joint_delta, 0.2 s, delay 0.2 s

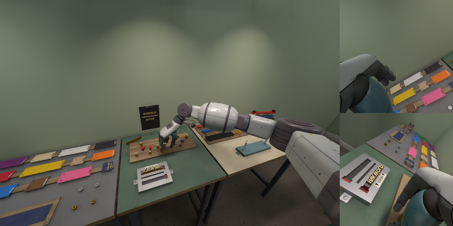R joints 95 54 -76 96 109 -64 -53, 697 -203 76, -2 2 -100, 6 100 1, 12, tips 21 35 153, 23 81 155, 8 54 93. L joints 122 77 -56 122 87 -97 43, 560 378 478, 0 0 -100, -100 0 0, 119, tips 22 14 152, 30 -130 154, 6 -130 154. Torso joints 461. Camera 211 -33 597, 82 -31 -48, -35 -94 0

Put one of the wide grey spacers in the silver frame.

R513556463566260669960501t500500500i500501500m500500500 L499500499500499500500500
